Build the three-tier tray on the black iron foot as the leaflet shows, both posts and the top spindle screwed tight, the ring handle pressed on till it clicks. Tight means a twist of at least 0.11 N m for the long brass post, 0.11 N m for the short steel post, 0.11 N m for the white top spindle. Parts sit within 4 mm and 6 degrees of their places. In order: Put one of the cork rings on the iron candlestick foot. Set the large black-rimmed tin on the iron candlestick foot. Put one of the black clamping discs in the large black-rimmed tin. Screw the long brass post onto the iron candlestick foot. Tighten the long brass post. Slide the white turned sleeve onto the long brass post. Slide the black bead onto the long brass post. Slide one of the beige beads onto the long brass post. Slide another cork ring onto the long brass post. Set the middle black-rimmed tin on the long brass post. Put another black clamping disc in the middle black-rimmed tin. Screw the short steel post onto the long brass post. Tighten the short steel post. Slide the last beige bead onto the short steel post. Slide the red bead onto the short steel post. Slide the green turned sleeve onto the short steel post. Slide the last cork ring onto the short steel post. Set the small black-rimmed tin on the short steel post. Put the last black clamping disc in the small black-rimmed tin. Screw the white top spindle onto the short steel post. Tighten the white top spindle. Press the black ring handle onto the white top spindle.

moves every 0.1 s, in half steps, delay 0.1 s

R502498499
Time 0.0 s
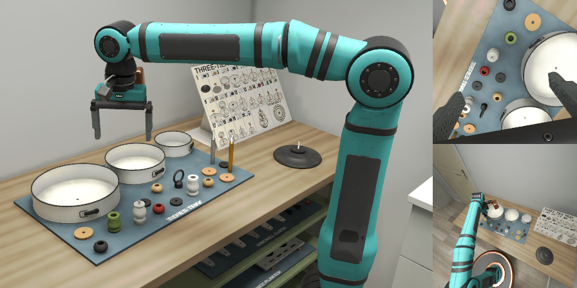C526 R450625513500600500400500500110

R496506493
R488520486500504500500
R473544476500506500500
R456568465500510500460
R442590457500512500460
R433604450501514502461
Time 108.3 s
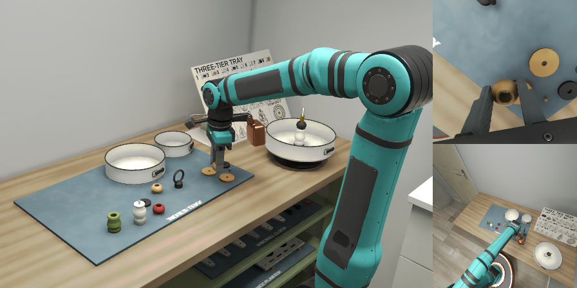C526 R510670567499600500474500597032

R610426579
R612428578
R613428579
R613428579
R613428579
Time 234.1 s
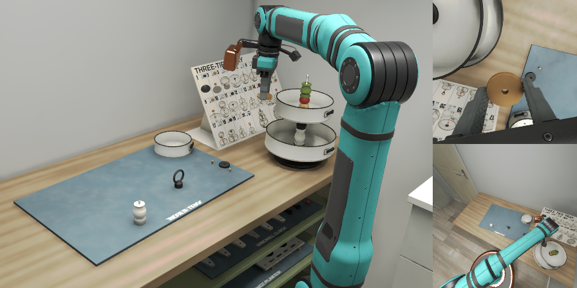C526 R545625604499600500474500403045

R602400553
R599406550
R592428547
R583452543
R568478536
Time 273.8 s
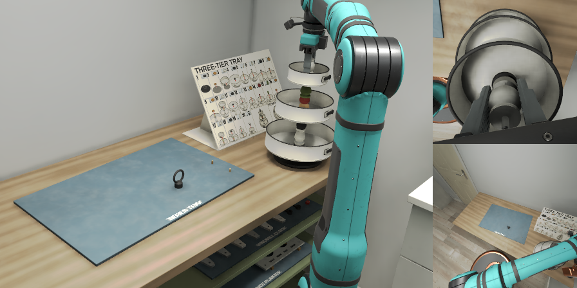C526 R578612618501600500550499586032

R502502499503650501500
R502502499503612501500
R502502499503568501500
hold
hold
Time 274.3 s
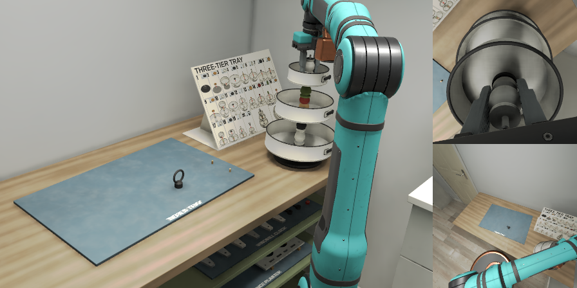C526 R578612618500600501596499527032

hold
hold
R501502497500500500510
hold
hold
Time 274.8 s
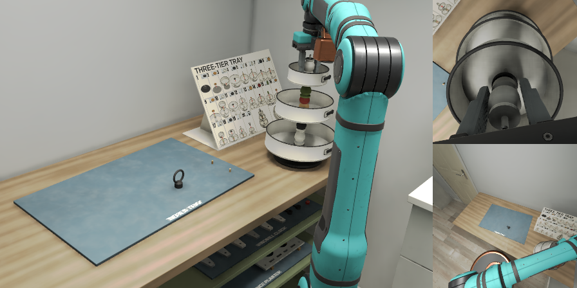C526 R578613618500600501597500524042

hold
R501496497502494499500
R501496497500454500500
R501498497499410498500
R499498498499370498500
R499498498499352498500
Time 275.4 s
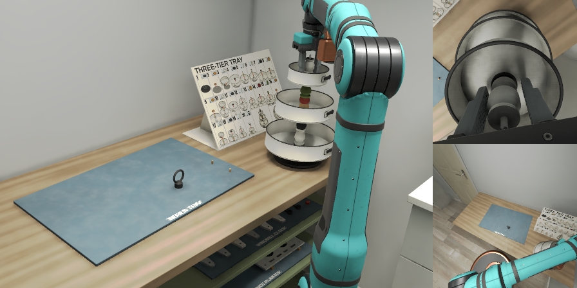C526 R578613618500600501592499540042

R499498498499344498500
R501498497499342498500
R501498497499340498500
R501498497500340500500
R499498498500340500500
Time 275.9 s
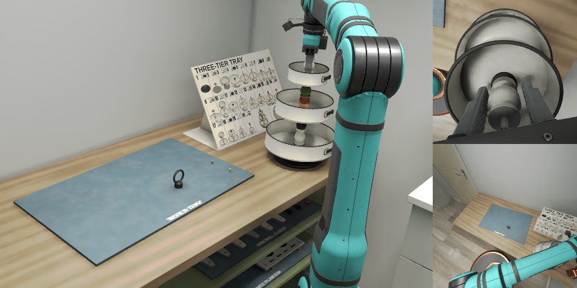C526 R578613618501600500516500599042

R499498498500342500500
R499498498502342499500
R501498497502342499500
R501496497502342499500
R501496497499340498500
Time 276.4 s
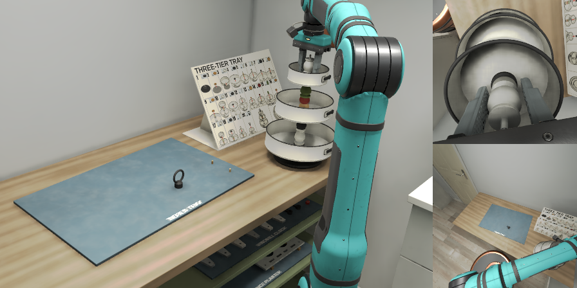C526 R578613618500600501423500564042

R501496497499340498500
R501498497499340498500
R501498497500342500500
R501498497500342500500
R499498498500342500500
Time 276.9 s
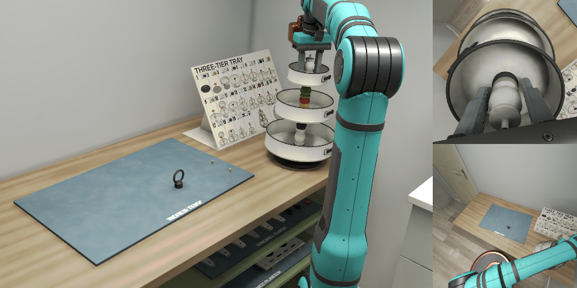C526 R578613618501600501406501466042

R500498500499342498500
R500498500499340498500
R502498499499340498500
R501498497497340499500
R501498497497342499500
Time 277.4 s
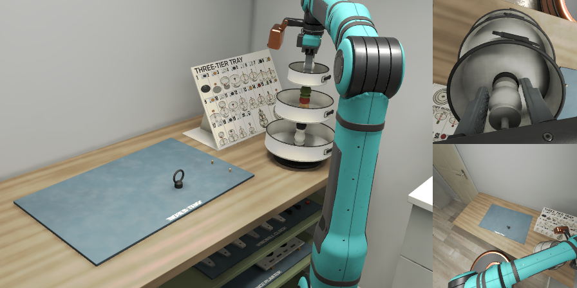C526 R578613618501600501482501402042

R499498498499342498500
R499498498499342498500
R499498498499342498500
R499498498499348498500
R499498498499386498500
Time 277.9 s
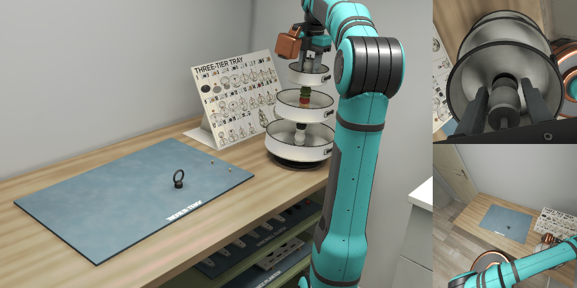C526 R578613618500600501575501434042

hold
hold
hold
hold
R501498497500500500460
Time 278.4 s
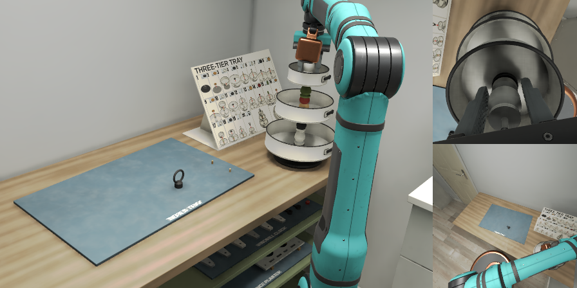C526 R578613618501600501598500478042

R501498497500500500460
R501498497500500500462
hold
R501498497500508500500
R501498497500546500500
R501498497500592500500
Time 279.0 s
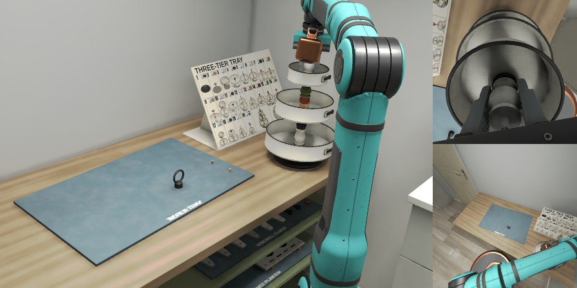C526 R578613618501600501598500478032

R501498497501630502500
R501498497501650502500
R501498497501656502500
R502498499501658502500
R502498499503658501500
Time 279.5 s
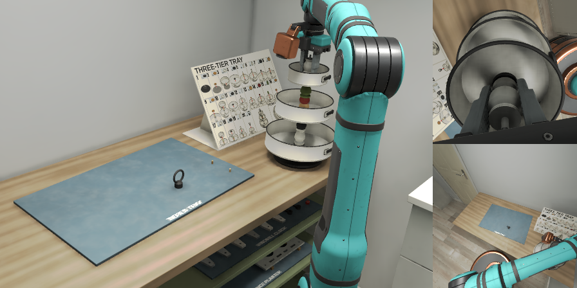C526 R578613618501600500556500417032

R502498499504660503500
R502498499504660503500
R502498499504660503500
R500498500504660500500
R502498499504660500500
